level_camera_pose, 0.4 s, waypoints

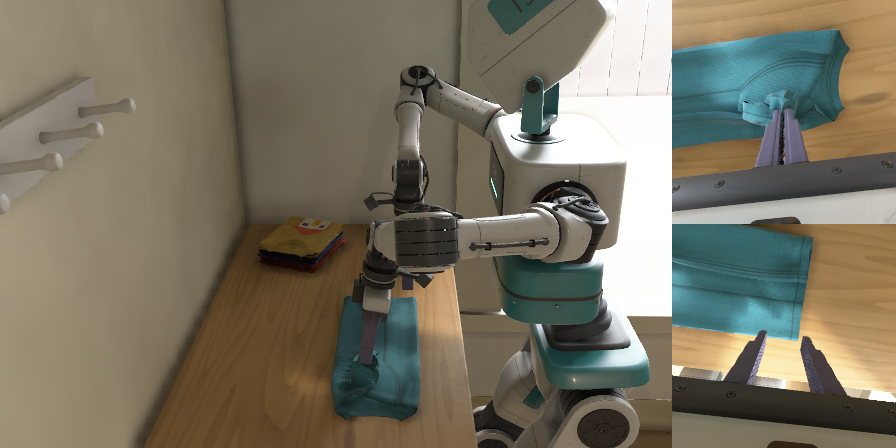R 134 806 1503, -1 100 0, 8 0 100, 52. L 26 818 1211, -17 99 1, -8 0 -100, 3. Base. Camera 887, -2 40 92, 100 4 0
R534702626499600500508500600052 L506705553483599501492500400003 B500500500

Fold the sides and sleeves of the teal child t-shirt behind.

L511707553475597502492500400004
